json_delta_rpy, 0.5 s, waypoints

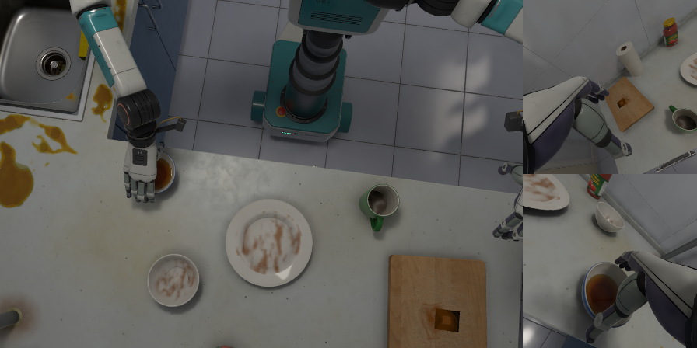R 465 -387 50, -1 0 -100, 100 -3 -1, 93, tips 15 -22 116, 21 118 109, 4 121 113, -13 122 109, -30 118 84. L 480 310 380, 0 0 -100, -100 0 0, 93, tips 15 10 122, 21 -103 119, 4 -105 123, -13 -106 119, -28 -102 98. Camera 614 -107 1157, -16 -1 -99, -13 99 1

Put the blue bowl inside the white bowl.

{"right": {"position": {"x": 0.6, "y": -0.6, "z": -1.3}, "rotation": {"roll": 0.0, "pitch": -0.1, "yaw": 0.0}, "thumb": {"thumb_x": 0.0, "thumb_y": -4.1, "thumb_z": -1.5}, "index": {"index_x": 0.2, "index_y": -0.4, "index_z": 0.2}, "middle": {"middle_x": 0.0, "middle_y": -1.3, "middle_z": 0.9}, "ring": {"ring_x": 0.0, "ring_y": -3.0, "ring_z": 2.0}, "little": {"little_x": 0.7, "little_y": -3.0, "little_z": 3.0}}, "left": {"position": {"x": 0.2, "y": 0.0, "z": -0.1}}}
